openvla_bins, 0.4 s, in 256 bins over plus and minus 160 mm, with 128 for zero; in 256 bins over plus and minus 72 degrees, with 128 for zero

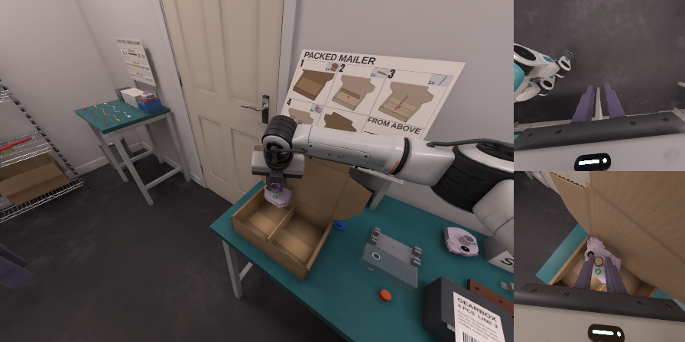R 60 52 594, 5 48 88, 99 8 -11, 25. L -399 167 303, 0 77 64, -81 -37 45, 25. Base. Head 0 39. Camera 562, 0 -77 -64

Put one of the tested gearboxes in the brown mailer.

128 134 133 128 128 128 1 128 128 128 128 128 128 50 128 128 128 128 128
